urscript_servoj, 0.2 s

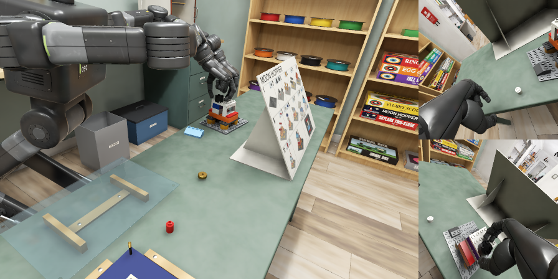R joints 103 1 -93 90 57 -89 98, 528 112 878, 1 5 -100, 99 -13 0, 40, tips 15 19 124, 25 74 125, 6 73 125, -10 42 59, -22 41 53. L joints 117 66 -121 96 81 -40 24, 577 369 821, 0 0 -100, -98 21 0, 17, tips 15 -25 124, 15 -69 125, 6 -44 74, -10 -40 66, -21 -39 60. Torso joints 190. Base. Camera 492 -760 1173, 1 87 -49, 100 3 8
servoj([1.8005, 0.0243, -1.6198, 1.5694, 0.9872, -1.5459, 1.7178]) # right
rq_move(149) # right
set_thumb([0.015, 0.019, 0.124]) # right
set_index([0.025, 0.074, 0.125]) # right
set_middle([0.006, 0.073, 0.125]) # right
set_ring([-0.010, 0.042, 0.059]) # right
set_little([-0.022, 0.041, 0.053]) # right
servoj([2.0368, 1.1454, -2.1103, 1.6756, 1.4084, -0.6926, 0.4209]) # left
rq_move(211) # left
set_thumb([0.015, -0.025, 0.124]) # left
set_index([0.015, -0.069, 0.125]) # left
set_middle([0.006, -0.044, 0.074]) # left
set_ring([-0.010, -0.040, 0.066]) # left
set_little([-0.021, -0.039, 0.060]) # left
set_torso([0.190])
set_base([0.000, 0.000, 0.0000])

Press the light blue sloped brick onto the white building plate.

servoj([1.8202, 0.0525, -1.5979, 1.6227, 1.0084, -1.5942, 1.7465]) # right
rq_move(112) # right
set_thumb([0.015, 0.010, 0.124]) # right
set_index([0.024, 0.083, 0.125]) # right
set_middle([0.006, 0.083, 0.125]) # right
set_ring([-0.010, 0.039, 0.063]) # right
set_little([-0.021, 0.040, 0.058]) # right
servoj([2.0363, 1.1453, -2.1107, 1.6758, 1.4075, -0.6922, 0.4216]) # left
rq_move(210) # left
set_middle([0.006, -0.044, 0.075]) # left
set_little([-0.021, -0.039, 0.059]) # left
